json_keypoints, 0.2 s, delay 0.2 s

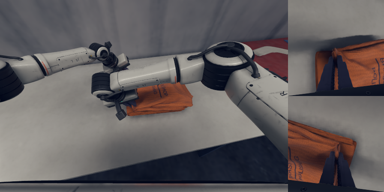R 464 57 93, 36 -23 -90, -13 95 -30, 8. L 678 86 93, 40 -39 -83, 12 -88 46, 8. Base. Head 0 52. Camera 145 0 562, 62 0 -78, 0 -100 0
{"right": {"points": [420.5, 84.2, 201.4, 465.7, 43.4, 97.0, 461.9, 69.6, 88.8]}, "left": {"points": [630.4, 132.0, 192.7, 679.6, 73.5, 99.2, 676.2, 98.0, 86.2]}, "base": [0.0, 0.0, 0.000], "head": [0.002, 0.902]}

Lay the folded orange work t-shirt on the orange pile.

{"right": {"points": [419.5, 86.6, 198.3, 465.4, 46.2, 94.4, 462.1, 68.9, 86.9]}, "left": {"points": [630.3, 133.2, 190.3, 679.4, 75.4, 96.5, 676.2, 98.1, 84.4]}, "head": [0.000, 0.902]}
